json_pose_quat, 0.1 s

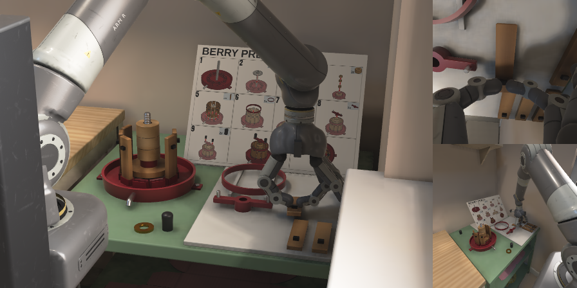R 513 -354 40, -9 -2 -100, 12 -99 1, 5, tips 0 -17 158, 30 111 167, 0 12 160, -30 111 167. Base. Camera -818 -510 683, 91 22 -36, 24 -97 1
{"arm": {"position": [0.513, -0.354, 0.040], "rotation": [0.008, 0.997, 0.058, -0.047], "gripper": 0.005, "thumb": [0.000, -0.017, 0.158], "index": [0.030, 0.111, 0.167], "middle": [0.000, 0.012, 0.160], "ring": [-0.030, 0.111, 0.167]}, "base": [0.000, 0.000, 0.000]}

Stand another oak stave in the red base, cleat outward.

{"arm": {"position": [0.513, -0.354, 0.059], "gripper": 0.002, "thumb": [0.000, -0.015, 0.157], "index": [0.030, 0.110, 0.168], "middle": [0.000, 0.009, 0.159], "ring": [-0.030, 0.111, 0.168]}}
